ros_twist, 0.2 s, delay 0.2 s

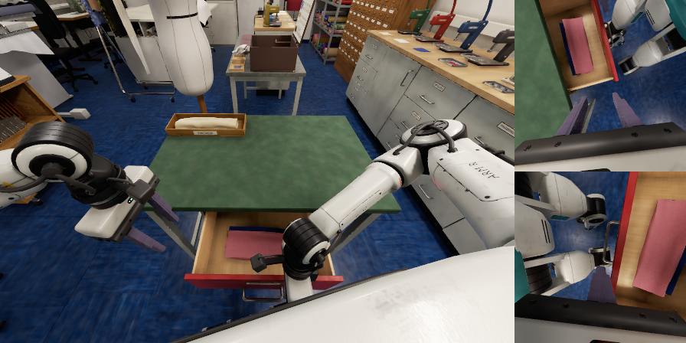R 181 -114 721, -20 6 -98, 94 -26 -20, 0. L 357 153 885, -3 -12 -99, -92 38 -2, 60. Base. Head -14 49. Camera 146 -19 1288, 64 -16 -75, -25 -97 0

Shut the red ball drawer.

right_twist: {linear: {x: 0.022, y: -0.005, z: -0.005}, angular: {x: -0.03, y: -0.13, z: 0.00}}
right_gripper: {position: 0.000}
left_twist: {linear: {x: 0.000, y: 0.000, z: 0.000}, angular: {x: 0.00, y: 0.00, z: 0.00}}
left_gripper: {position: 0.060}
cmd_vel: {linear: {x: 0.000, y: 0.000}, angular: {z: 0.00}}
head: {pan: 0.00, tilt: 0.00}
